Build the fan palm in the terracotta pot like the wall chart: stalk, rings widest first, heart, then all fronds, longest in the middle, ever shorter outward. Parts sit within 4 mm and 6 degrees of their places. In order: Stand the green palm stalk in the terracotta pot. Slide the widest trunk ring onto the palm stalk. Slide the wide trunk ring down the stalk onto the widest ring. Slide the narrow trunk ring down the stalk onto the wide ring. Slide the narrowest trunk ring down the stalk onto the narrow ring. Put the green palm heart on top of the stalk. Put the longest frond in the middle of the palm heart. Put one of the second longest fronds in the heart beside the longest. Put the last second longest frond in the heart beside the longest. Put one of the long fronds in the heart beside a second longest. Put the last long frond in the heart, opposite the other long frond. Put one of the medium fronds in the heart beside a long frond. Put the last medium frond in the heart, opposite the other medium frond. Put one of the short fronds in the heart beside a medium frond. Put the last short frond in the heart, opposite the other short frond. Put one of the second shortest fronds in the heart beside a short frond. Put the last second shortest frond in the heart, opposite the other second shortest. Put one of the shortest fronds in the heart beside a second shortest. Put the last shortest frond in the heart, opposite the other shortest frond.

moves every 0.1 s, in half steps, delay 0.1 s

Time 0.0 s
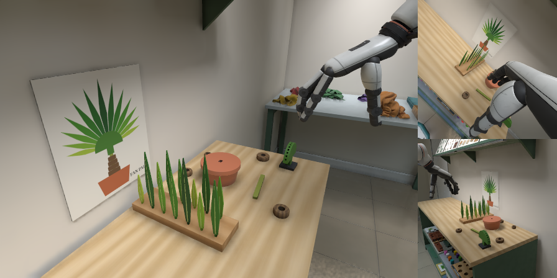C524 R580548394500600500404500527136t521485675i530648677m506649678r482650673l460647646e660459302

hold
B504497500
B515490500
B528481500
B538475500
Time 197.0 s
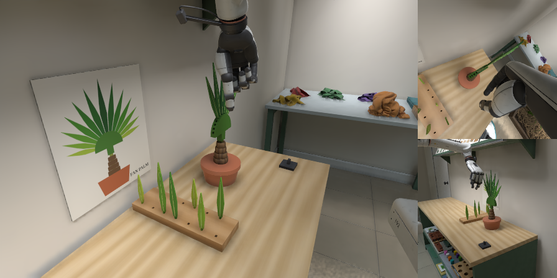C524 R515544416506597476515523596004t521548677i522585678m509562605r486557594l470555585e603464353

R423552429517528487500
R420556437519528491500
R418562443520528493500
R423564449518526497500
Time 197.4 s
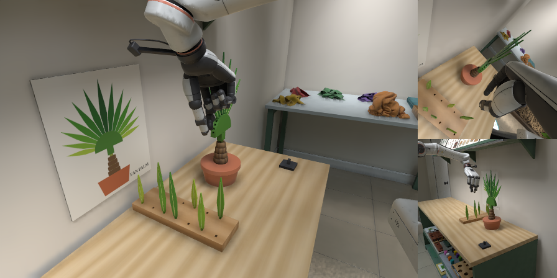C524 R496556399512599492540503592004t521548677i522585678m509562605r486557594l470555585e583475351

R427562456518524499500
R434560462518522503500
R440560464516520505500
R456548473512516505500
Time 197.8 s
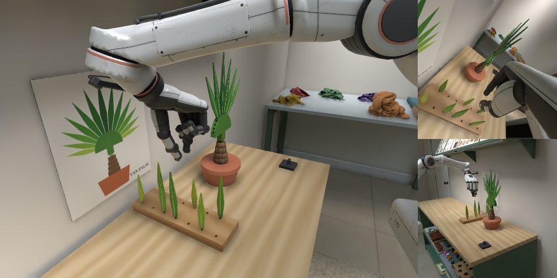C524 R482568391512599503555491583004t521548677i522585678m509562605r486557594l470555585e563495347

R471534482508510503500
R485516491504504504500
hold
hold
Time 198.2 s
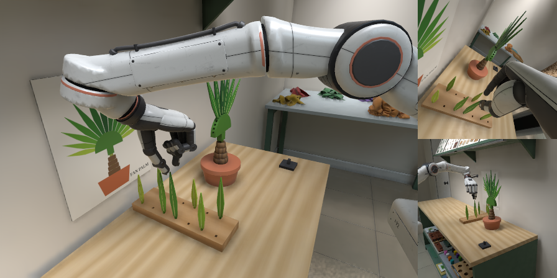C524 R475576387510599510562486577004t521548677i522585678m509562605r486557594l470555585e555508344

hold
hold
hold
R504500502
R504500504
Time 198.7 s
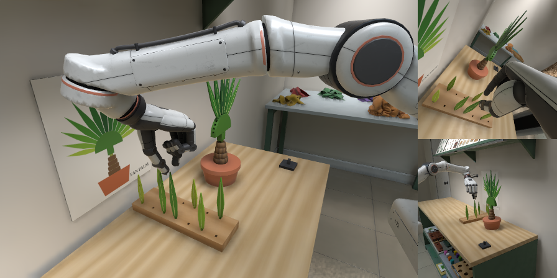C524 R475576387509599510562487577004t521548677i522585678m509562605r486557594l470555585e555508344

hold
hold
R502502502
R504526502
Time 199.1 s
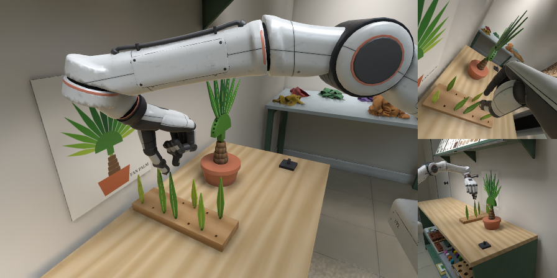C524 R475576388509599510562487577004t521548677i522585678m509562605r486557594l470555585e555507345

R504550500t500503500i500498500
R504556500t500506500i500496500
R504544500
R504524500t500505500i501496500
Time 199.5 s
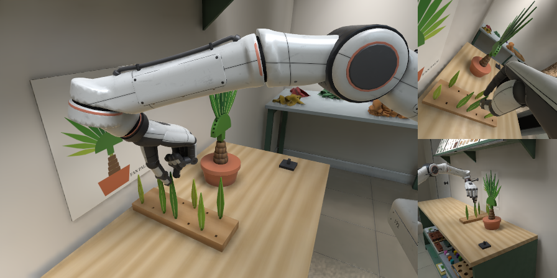C524 R475586388510599510562486577000t521552677i522582678m509562605r486557594l470555585e554509345

Rt500505500i501496500
Rt500505500i501496500
Rt500505500i500495500
Rt500504499i500496499
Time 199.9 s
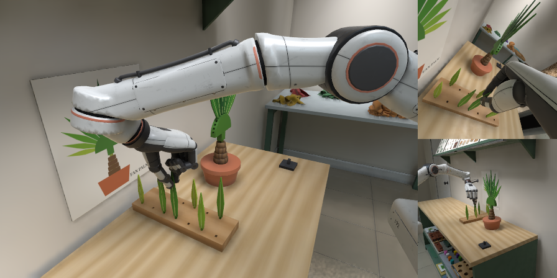C524 R475588387509599510562487577000t522556677i523579679m509562605r486557594l470555585e554510345

Rt501510496i502490496m500500496r500501497l500501497
Rt502516493i503484493r500500496l501500496
Rt502517493i503484493m500500495r500500496l501501496
Rt501517494i502484494m500500495r500500496l501501496
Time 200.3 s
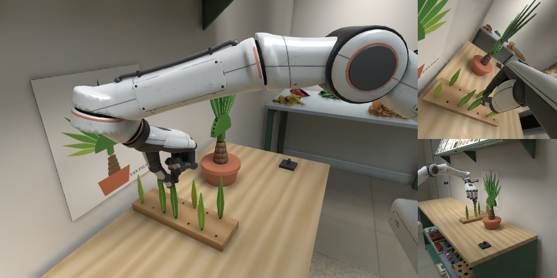C524 R475588387509599510562487577000t522557676i524577678m509562602r486557591l470556582e554510345

Rr500500496l501501496
Rm500500496r500501496
Rt502517494m500500496r500501496l500501497
hold
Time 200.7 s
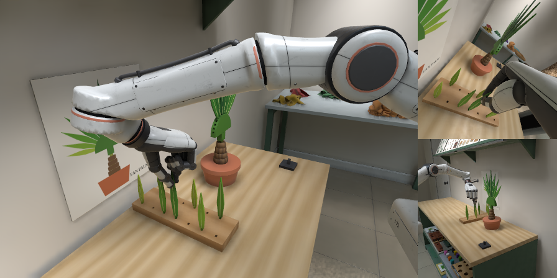C524 R475588387509599510562487577000t521558676i523577678m509562596r486558586l470557577e554510345

Rm500500496r499501496l500501497
R502494502m500500496r499501496l500501497
R502478502
R502460502m500501497r500502498l500501498
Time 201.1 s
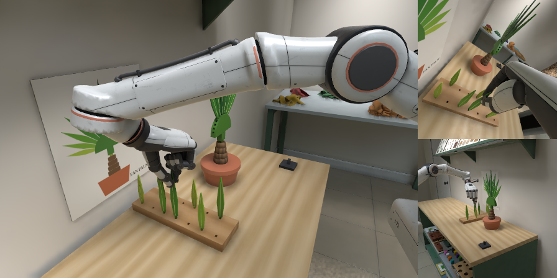C524 R475588388509599510562487577000t521558676i523577678m509562592r486559582l469558574e554510345

R504452506502490498500
R505452510502478494500
R503450512501470490500
R503448516503468490500
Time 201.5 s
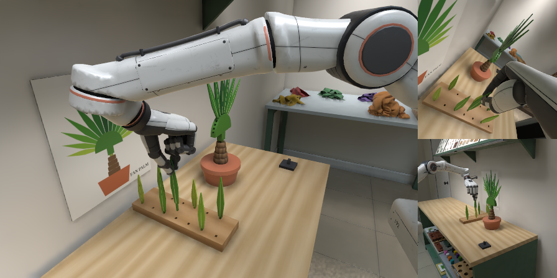C524 R475577389511599511553485584000t521558676i523577678m509564590r486560580l469559572e557504344

R501448520505466492500
R499448522505464492500
R501450524505466490500
R503452524505466490500
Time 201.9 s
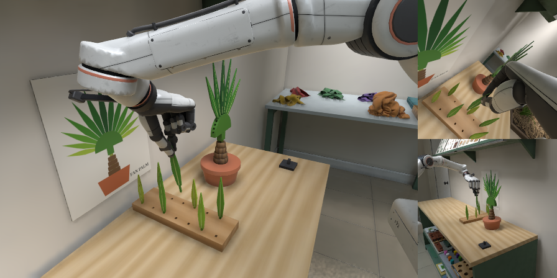C524 R475566394515597518527479594000t520558676i523577678m509564590r486560580l469559572e562495343

R505456524503466490500
R510456525503466488500
R512458525505468488500
R513460521505468488500
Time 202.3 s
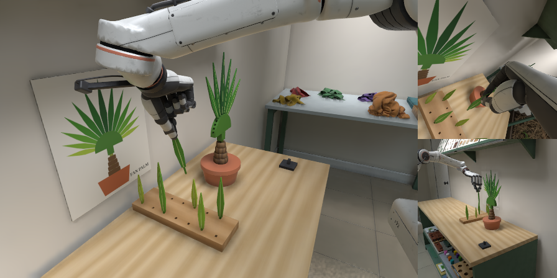C524 R476557400519595525500475597000t520558676i523577678m509564590r486560580l469559572e570486343

R517462521505468486500
R521462521505468486500
R521464521505468486500
R523464521505468486500
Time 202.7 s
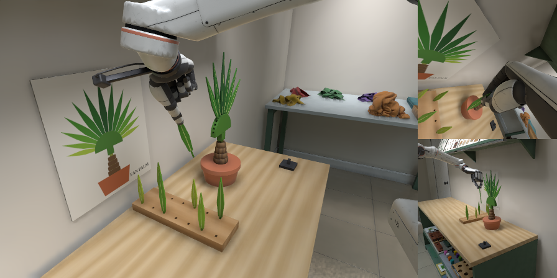C524 R480549405522592533473473592000t520558676i523577678m509564590r486560580l469559572e579477344

R523466521505468484500
R523468521505468484500
R525470518507470486500
R525470518507470486500
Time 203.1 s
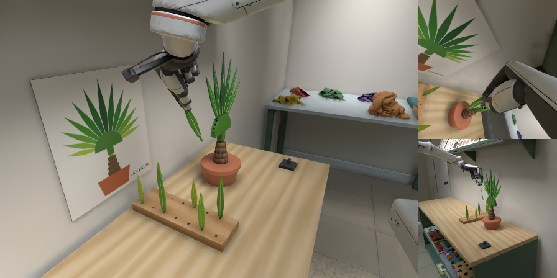C524 R484542410524587543448474581000t520558676i523577678m509564590r486560580l469559572e589470344

R527470516507468486500t504516494r499501499
R525472514507468486500
R525474514507470486500
R523478515507472486500
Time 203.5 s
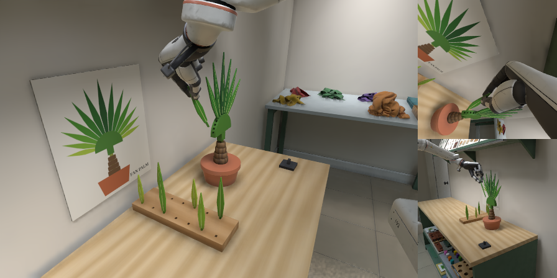C524 R489536413523582553429477567000t521558676i523577678m509564590r485561579l469560572e600465344

R521486513505478490500
R519498513504484494500
R517512515502492496500
R513520515
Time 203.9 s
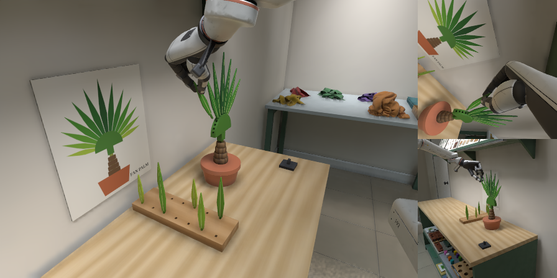C524 R493534417520577561416481552000t521558676i523577678m509564590r485561579l469560572e608462344

R507514512
hold
hold
hold
hold
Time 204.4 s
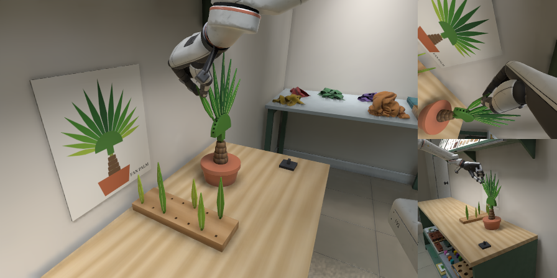C524 R494536419520577561416481552000t521558676i523577678m509564590r485561579l469560572e608462344

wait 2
R506498500
R510500501
R512500503
R510500505
R508500503
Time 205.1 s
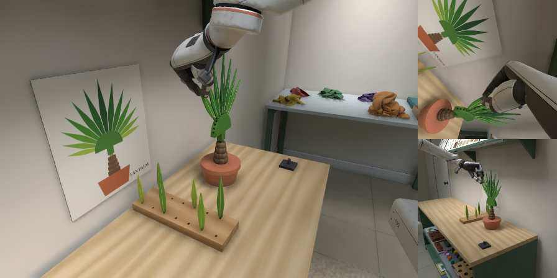C524 R495537420520577561416481552000t521558676i523577678m509564590r485561579l469560572e609461344

R506502504
R504504504
R504504504
R502504504
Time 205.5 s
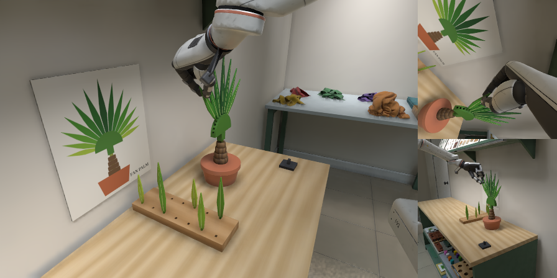C524 R496538421520577561416481552000t521558676i523577678m509564590r485561579l469560572e609461344

R502504504
R502506506498500498500
R504506506
R502506508500500498500
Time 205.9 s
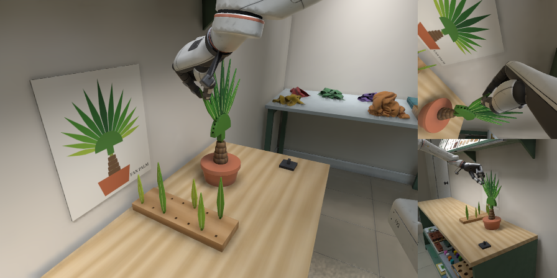C524 R496539421521577560416482552000t521558676i523577678m509564590r485561579l469560572e609461345

R504508506500500498500
R504508506
R506508506t505516495
R506508504
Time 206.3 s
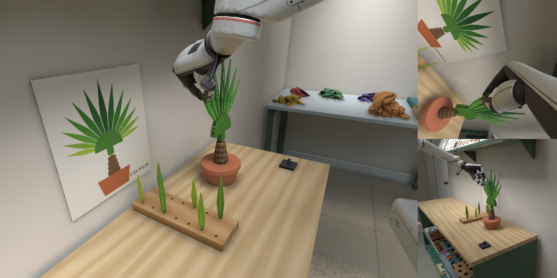C524 R497541423522577560416484552000t521558676i523577678m509564590r485561579l469560572e608462345

R506504502
hold
hold
hold
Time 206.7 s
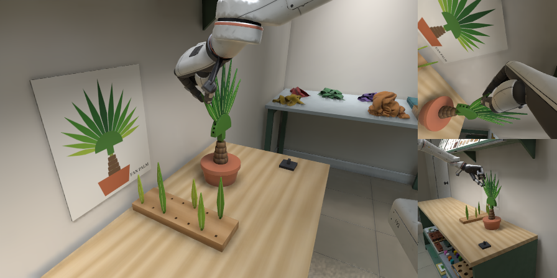C524 R497542423522577560416484552000t521558676i523577678m509564590r485561579l469560572e608462345

hold
Rt503511496i502489496
Rt501502499i501497499
Rt500499500i500501500
Rt500499500i499502500
Rt500499500i499502500
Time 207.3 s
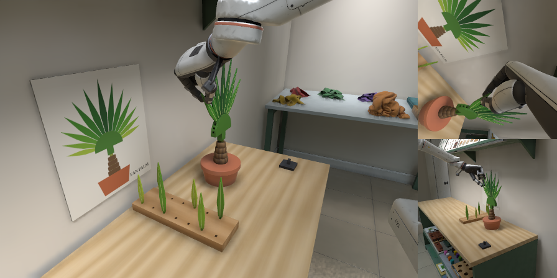C524 R497542423522577560416484552000t521557676i523578678m509564590r485561579l469560572e608462345

Rt500498500i499502500
Rt501496500i500504500
hold
Rt501496500i500502500m500498504r500498505l501498504
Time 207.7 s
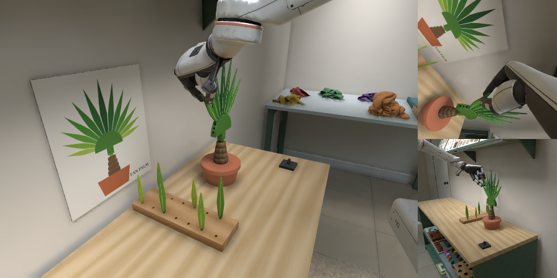C524 R497542423522577560416484552000t521554676i523580678m509564590r485561579l469560572e608462345

Rm500496506r501498505l500498504
R500492498t500496500i500502500m500499510r501496506l500497508
R498470492m500500506r501499507l500499505
R493450486i499502500m500500504r500500506l501500504
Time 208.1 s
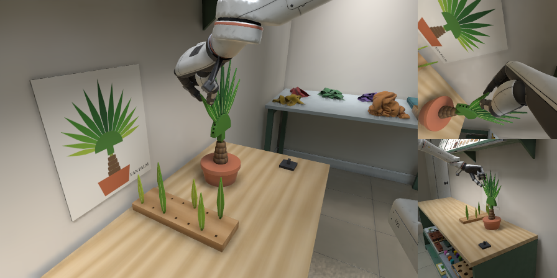C524 R497542423522577560416483552001t522550676i523583678m509560596r486558585l469557577e608462345

R491446481498502502500m500500503r499501505l501500502
R491458481496508506500m500500503r499500503l501500502
R487480479495518512500m500500503r500500503l500500502
R483498477493526516500m500500503l500500502
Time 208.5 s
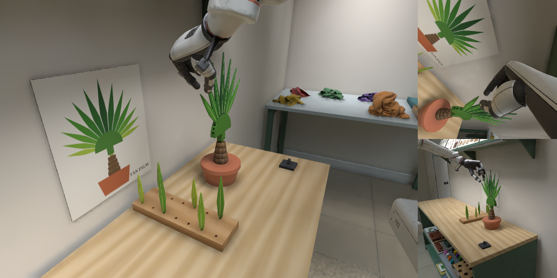C524 R495532420521578558418482554004t521548676i522585678m509561601r486558591l469556582e609461344

R481508477493530518500r500500502
R481514479493532520500m499501502l501499501
R481520481493532520500l501499501
R481524481493530518500
